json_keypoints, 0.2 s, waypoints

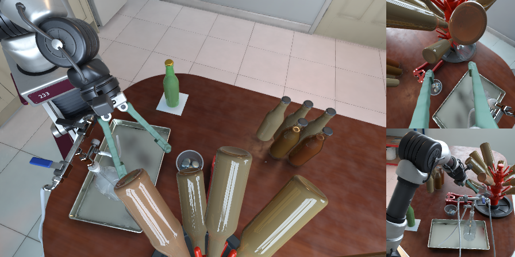R 661 113 297, 62 5 -79, 7 -100 0, 92. Camera 856 88 732, -40 31 -86, 57 82 3
{"arm": {"points": [586.7, 107.7, 391.3, 656.7, 168.9, 297.2, 664.6, 57.6, 296.7]}}

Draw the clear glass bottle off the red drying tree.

{"arm": {"points": [610.4, 65.6, 411.3, 678.2, 131.1, 318.4, 693.8, 20.6, 318.9]}}
